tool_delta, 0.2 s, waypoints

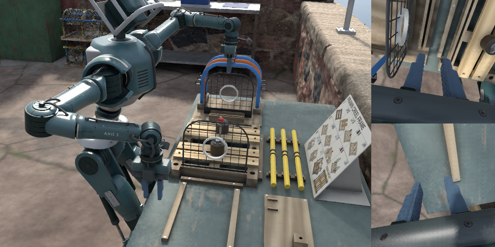R -89 706 971, 2 100 0, 98 -2 -20, 34. L 217 541 1755, 0 100 2, -19 2 -98, 26. Base. Camera 826, 1 43 90, 100 -2 0

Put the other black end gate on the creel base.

R500500500 L500453500501500500501 B500500500
